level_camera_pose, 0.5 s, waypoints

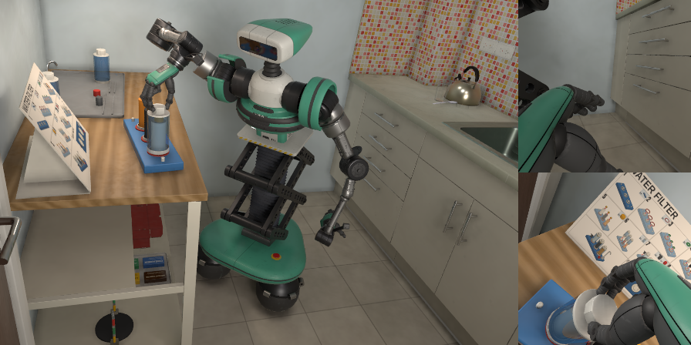R -263 494 1316, -1 100 -1, -83 -1 -55, 35, tips 15 22 124, 23 71 125, 6 74 125, -10 42 56, -22 42 51. L 511 1099 1651, 65 55 53, 27 48 -83, 96, tips 15 12 123, 21 -106 124, 4 -106 125, -13 -107 122, -28 -104 102. Base. Camera 1532, 6 47 88, 99 -12 0
R434623579499600499417499445035t500500500i500500500m500500500r500500500l500500500 L628775663565555553527548417096t500500500i500500500m500500500r500500500l500500500 B500500500

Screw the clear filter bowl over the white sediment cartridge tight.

R434623579499600499400499502036t500499500i500501500m500501500r501499501 L628775663565555552527548416096
